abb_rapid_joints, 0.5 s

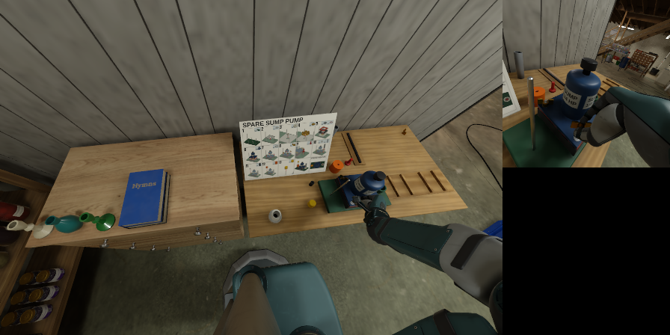R joints -44 31 129 -25 35, 410 388 964, -7 41 -91, 95 30 6, 4, tips 16 33 124, 16 58 126, 6 45 63. Torso joints 703. Base. Head 83 62. Camera -52 237 1635, 6 47 -88, 99 -12 0
MoveAbsJ [-44.5,30.7,128.5,-25.5,34.9], vmax, fine, tool0;
g_MoveTo 3.8;
Set_thumb [16.3,33.1,124.5];
Set_index [15.8,58.5,125.6];
Set_middle [6.2,45.3,62.9];
Set_torso [702.7];
Set_base [0.0,0.0,0.0];
Set_head [83.1,61.9];

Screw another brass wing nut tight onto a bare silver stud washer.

MoveAbsJ [-44.2,31.4,128.7,-26.7,34.4], vmax, fine, tool0;
g_MoveTo 0.0;
Set_thumb [16.5,40.5,122.4];
Set_index [17.0,51.2,123.5];
Set_middle [6.2,45.4,62.9];
Set_base [0.1,0.0,0.0];
